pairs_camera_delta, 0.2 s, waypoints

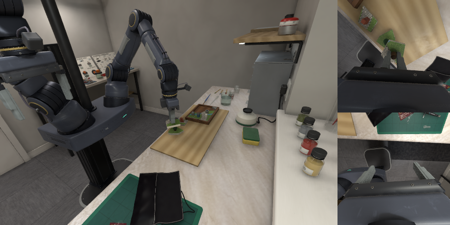R -317 -22 392, 9 88 47, -42 46 -78, 110. L 17 34 726, 9 88 46, 24 43 -87, 15. Base. Camera 1253, -9 -88 -47

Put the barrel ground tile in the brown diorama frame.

R: position x=+0 y=+0 z=+0 rotation rx=-0.1 ry=+0.0 rz=+0.0 | L: position x=+25 y=-24 z=+23 rotation rx=+1.8 ry=+18.0 rz=+9.6 grip=-15 | base forward=+0 left=+0 turn_left=+0.0
